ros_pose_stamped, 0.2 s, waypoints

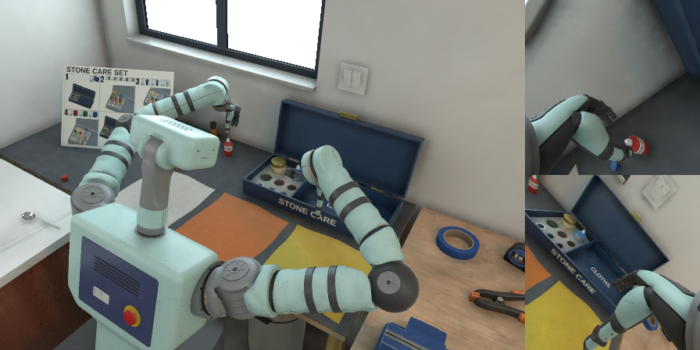R 460 -266 172, 0 0 -100, 100 0 0, 81, tips 13 -10 103, 18 89 104, 3 90 105. L 718 224 124, 0 -1 -100, -97 -24 0, 49, tips 13 -9 105, 18 -70 105, 3 -71 106. Base. Camera -350 -564 849, 70 43 -57, 54 -84 3
right_pose: {position: {x: 0.4598, y: -0.2659, z: 0.1723}, orientation: {x: -0.707, y: -0.707, z: 0.000, w: 0.001}}
right_gripper: {position: 0.0806}
right_thumb: {thumb_x: 0.0126, thumb_y: -0.0104, thumb_z: 0.1033}
right_index: {index_x: 0.0178, index_y: 0.0890, index_z: 0.1043}
right_middle: {middle_x: 0.0034, middle_y: 0.0896, middle_z: 0.1053}
left_pose: {position: {x: 0.7179, y: 0.2240, z: 0.1244}, orientation: {x: 0.786, y: -0.618, z: 0.001, w: 0.003}}
left_gripper: {position: 0.0491}
left_thumb: {thumb_x: 0.0125, thumb_y: -0.0086, thumb_z: 0.1045}
left_index: {index_x: 0.0176, index_y: -0.0701, index_z: 0.1054}
left_middle: {middle_x: 0.0032, middle_y: -0.0707, middle_z: 0.1057}
base: {forward: 0.0000, left: 0.0000, turn_left: 0.000}

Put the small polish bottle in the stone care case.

right_pose: {position: {x: 0.4599, y: -0.2668, z: 0.1720}, orientation: {x: -0.707, y: -0.707, z: 0.000, w: 0.001}}
left_pose: {position: {x: 0.7208, y: 0.2380, z: 0.1067}, orientation: {x: 0.792, y: -0.610, z: -0.004, w: 0.001}}
left_gripper: {position: 0.0499}
left_thumb: {thumb_x: 0.0126, thumb_y: -0.0089, thumb_z: 0.1045}
left_index: {index_x: 0.0175, index_y: -0.0704, index_z: 0.1054}
left_middle: {middle_x: 0.0032, middle_y: -0.0710, middle_z: 0.1057}
base: {forward: 0.0005, left: 0.0004, turn_left: 0.000}
